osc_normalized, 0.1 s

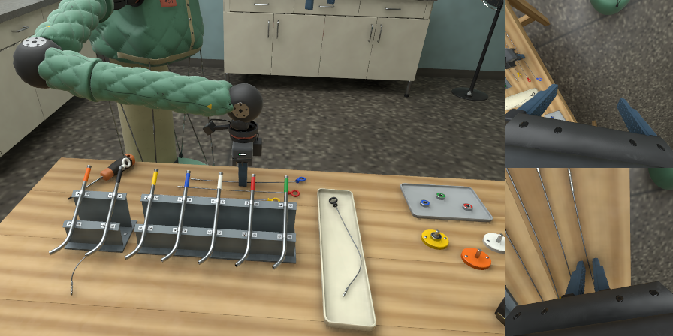R 855 -448 12, 0 0 -100, -60 80 0, 15. L 814 -66 384, 0 0 -100, 0 100 0, 110. Camera 1365 -1078 568, -51 67 -54, 79 62 2

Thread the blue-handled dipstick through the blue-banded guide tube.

[0.000, 0.000, 0.000, 0.000, 0.000, 0.000, 1.00, 0.000, 0.000, 0.000, 0.000, 0.000, 0.000, -1.00]
